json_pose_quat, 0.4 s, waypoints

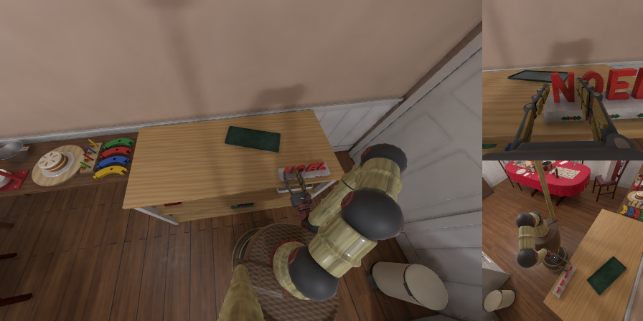R 470 5 887, 93 35 -10, 35 -94 -2, 60. Base. Camera 42 204 1727, 48 10 -87, 21 -98 0
{"arm": {"position": [0.470, 0.005, 0.887], "rotation": [0.128, -0.729, -0.126, -0.660], "gripper": 0.060}, "base": [0.000, 0.000, 0.000]}

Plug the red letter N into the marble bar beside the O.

{"arm": {"position": [0.451, -0.008, 0.938], "rotation": [0.190, -0.800, -0.182, -0.539], "gripper": 0.080}}
